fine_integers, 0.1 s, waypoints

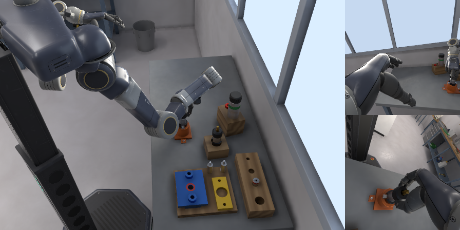R 445 -171 136, 0 0 -100, -48 88 0, 34, tips 15 21 124, 23 70 125, 6 71 125, -10 43 56, -22 42 51. L 402 231 381, 21 -61 -76, -87 23 -43, 96, tips 15 12 123, 21 -106 124, 4 -106 125, -13 -107 122, -28 -104 102. Base. Camera -222 -862 1085, 47 53 -71, 73 -68 -3
44539,-17082,13643,-7814,30403,-47,3405,1453,2132,12439,2334,7004,12507,618,7070,12525,-995,4265,5562,-2183,4163,5110,40211,23071,38122,15542,-23196,9940,9600,1502,1196,12309,2112,-10564,12424,397,-10617,12530,-1257,-10691,12154,-2815,-10436,10223,0,0,0

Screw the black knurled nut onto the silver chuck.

44634,-17133,13487,2142,31341,-40,1903,1604,4323,11925,2269,5983,12338,634,5924,12211,-1042,4212,5567,-2102,4071,5119,40299,23028,38141,15550,-23197,9948,9600,1501,1195,12310,2112,-10562,12425,397,-10616,12531,-1257,-10691,12154,-2816,-10435,10223,-48,69,4
